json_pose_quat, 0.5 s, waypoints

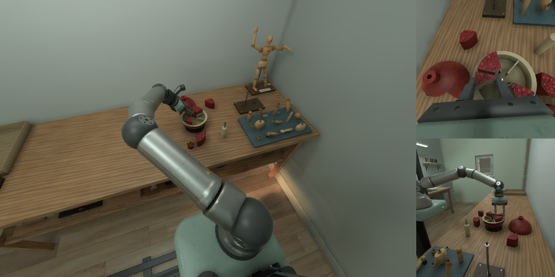R 701 5 98, 11 -60 -79, -98 -19 0, 45. Camera 3 126 736, 57 -20 -79, -33 -94 0
{"arm": {"position": [0.701, 0.005, 0.098], "rotation": [0.206, 0.730, -0.603, 0.248], "gripper": 0.045}}

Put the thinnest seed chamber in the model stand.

{"arm": {"position": [0.701, 0.005, 0.096], "rotation": [0.205, 0.730, -0.603, 0.248], "gripper": 0.060}}
